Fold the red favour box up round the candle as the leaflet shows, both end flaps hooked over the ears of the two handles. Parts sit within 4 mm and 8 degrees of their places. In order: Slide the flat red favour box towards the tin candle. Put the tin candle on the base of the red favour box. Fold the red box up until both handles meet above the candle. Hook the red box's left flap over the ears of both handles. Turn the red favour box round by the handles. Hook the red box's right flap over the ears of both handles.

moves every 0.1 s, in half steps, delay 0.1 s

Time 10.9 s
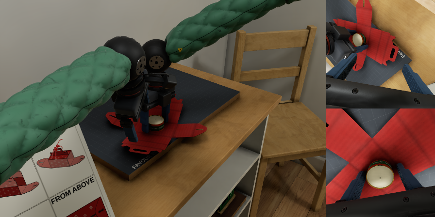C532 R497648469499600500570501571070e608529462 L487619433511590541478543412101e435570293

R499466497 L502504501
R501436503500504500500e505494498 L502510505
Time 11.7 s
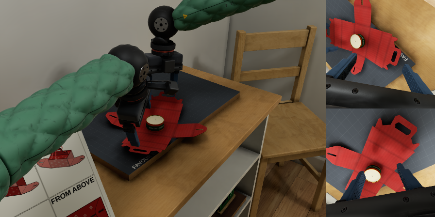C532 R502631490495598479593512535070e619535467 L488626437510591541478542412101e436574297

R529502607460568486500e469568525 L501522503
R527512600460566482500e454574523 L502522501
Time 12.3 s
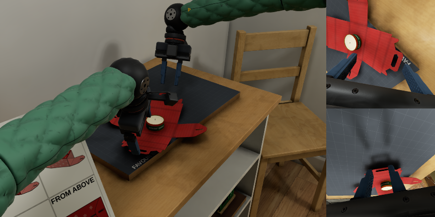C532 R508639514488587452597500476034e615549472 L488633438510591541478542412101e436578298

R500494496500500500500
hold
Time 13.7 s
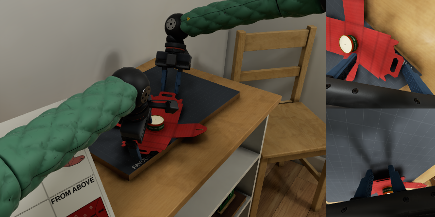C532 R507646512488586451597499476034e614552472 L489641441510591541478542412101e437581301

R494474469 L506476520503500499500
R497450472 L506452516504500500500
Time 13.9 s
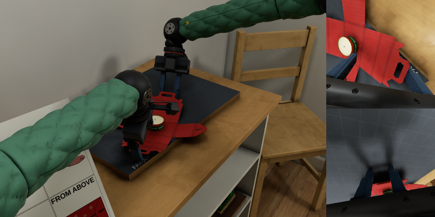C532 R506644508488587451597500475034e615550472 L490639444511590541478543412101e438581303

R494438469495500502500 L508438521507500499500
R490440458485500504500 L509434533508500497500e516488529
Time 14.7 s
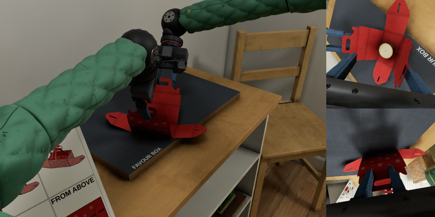C532 R501628487483570431597500476034e620548472 L495620463513585550479552417101e445575316

R490490449487500505500 L511488544499500502500
R492492459492500503500 L511498534492500503500
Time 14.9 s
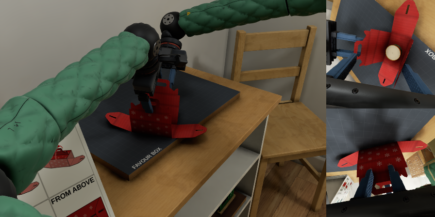C532 R500627482482566427597500476034e621550473 L496619469513586550479551417101e448575321

R495494476 L507504519480500506500
L503512503467500509491
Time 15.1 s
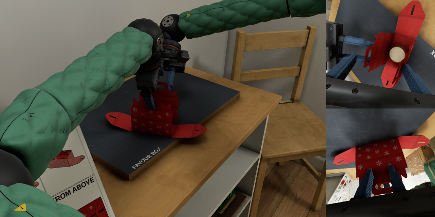C532 R499627480481564426597500476034e621550473 L497619471511589544478546414101e452574326

L501518494458500512500e562484572
R503496499 L499522488456500511479e568482574
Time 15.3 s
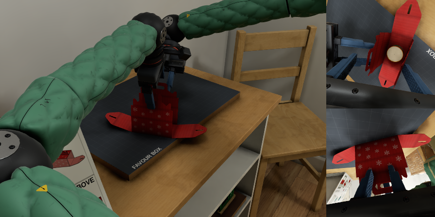C532 R499627479481564426597500476034e621549473 L497622471508595530476531408099e457571332

R502490505 L499518488458500512500
R505484518 L499514488463500510487
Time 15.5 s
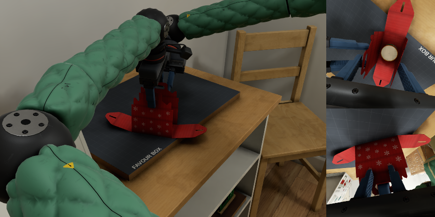C532 R499627480481564426597500476034e621550473 L497624470504599515475516404080e463568338

R512474542505500498500 L500508491473500507500
R519468565512500497500 L501506494482500505490
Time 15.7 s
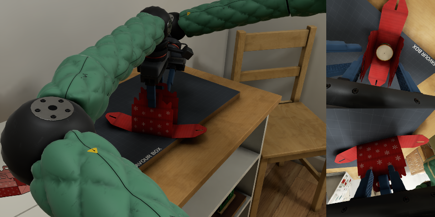C532 R500625484482565427597500476034e621549472 L497625470502600504475504403066e468568342

R518468572515500496500 L500504496
R518476563515500496500 L502500496497500503500
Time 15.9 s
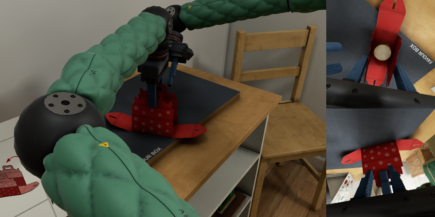C532 R502622492482569430597500475034e620547472 L497626469500600500475500403056e470568344

R512488536
hold
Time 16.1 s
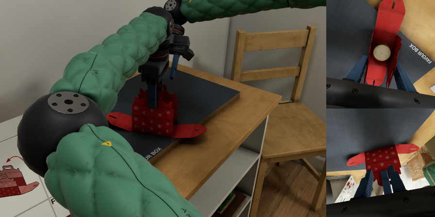C532 R503620497483572433597500475034e620546471 L497626469500600500475500403056e470567345

R501496498
hold
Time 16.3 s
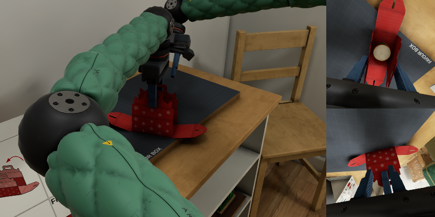C532 R503621497483572433597500475034e619546471 L497626469500600500475500403056e470567345

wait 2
L500496496
hold
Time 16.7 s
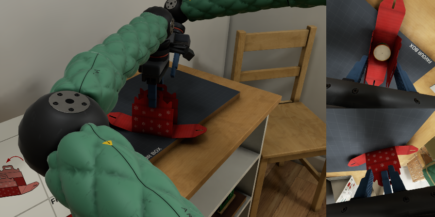C532 R503620497483572433597500475034e619546471 L497626469500600500475500403056e470567344

L500496496
hold
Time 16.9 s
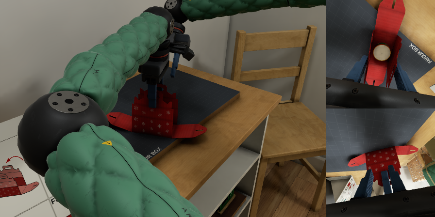C532 R503620497483572433597500475034e619546471 L497626469500600500475500403056e470567344

hold
L500498496501498498500
L499500493501498498496
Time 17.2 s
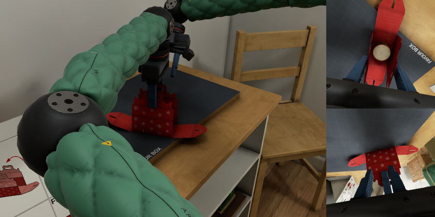C532 R503620497483572433597500475034e619546471 L497626469500600500475500403056e470568344

R501496498 L499502493
L501500494500500500496
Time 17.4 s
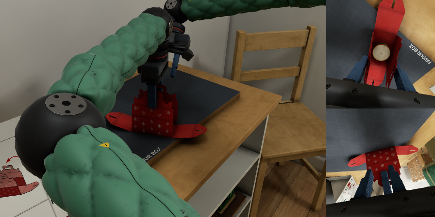C532 R503620497483572433597500475034e619546471 L496627469500600500476500403053e469568344

L500500496500500500496
L502498496500500500496
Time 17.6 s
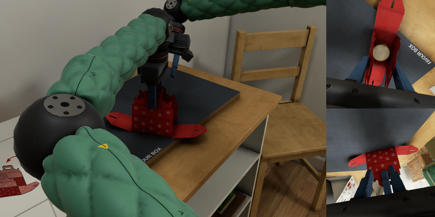C532 R503621497483572433597500475034e619546471 L496627468500600500476500403049e469568344

R502496496 L502496496500500500496
L502496496500500500496
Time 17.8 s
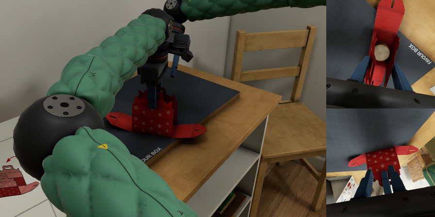C532 R503621497483572433597500475034e619546471 L496627468500600500476500403045e469568344

L499496497500500500496
L501496498500500500496
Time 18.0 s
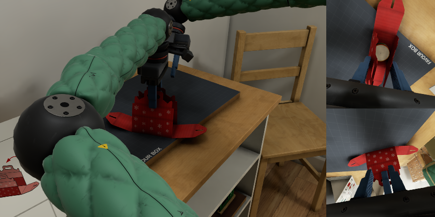C532 R504621497483572433597500475034e619546471 L496627468500600500476500403041e469568344

L502496496500500500496
L502496496500500500496
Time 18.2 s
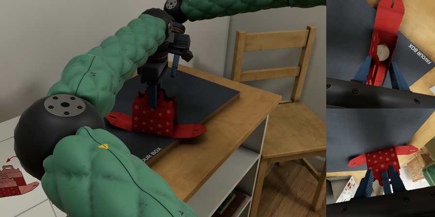C532 R503621497483572433597500475034e619546471 L496627468501600500476500403037e469568344

L499496497500500500496
L501498498500500500496
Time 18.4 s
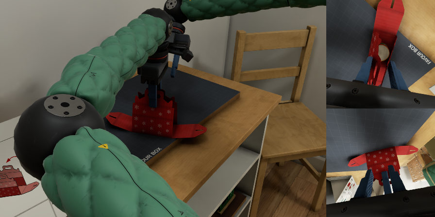C532 R503621497483572433597500475034e619546471 L496627468501600500476500403033e469568344

L502498496500500500496
L500496496502500501496
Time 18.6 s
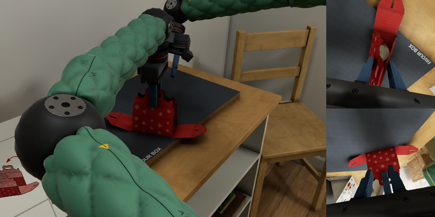C532 R503621497483572433597500475034e619546471 L496627468501600499476500403029e469568344

L499496497502500501496
L501496498500500500496
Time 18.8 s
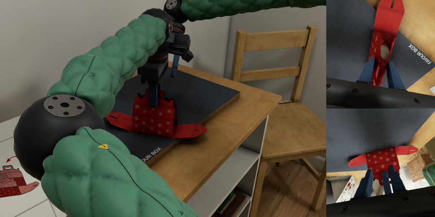C532 R503621497483572433597500475034e619546471 L496627468500600500476500403025e469568343

L502496496500500500496
L502496496
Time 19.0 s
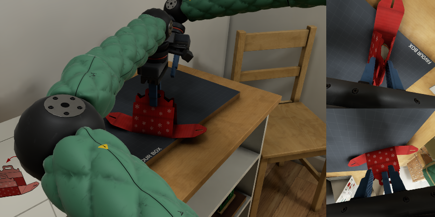C532 R503621497483572433597500475034e619546471 L496627468500600500476500403021e469568344

L500496496500500500496
hold
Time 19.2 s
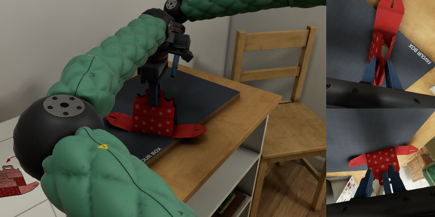C532 R503621497483572433597500475034e619546471 L496627468500600500476500403017e469568344

L501496498500500500496
hold
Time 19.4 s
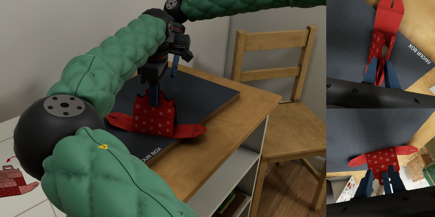C532 R503621497483572433597500475034e619546471 L496627468500600500476500403013e469568344

L502496496500500500496
L500496496
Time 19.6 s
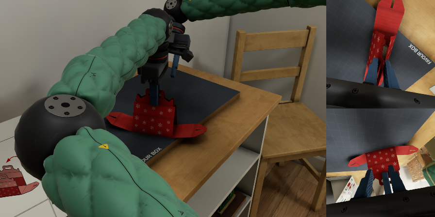C532 R503621497483572433597500475034e619546471 L496627468500600500476500403009e469568344

L500496496500500500497
hold
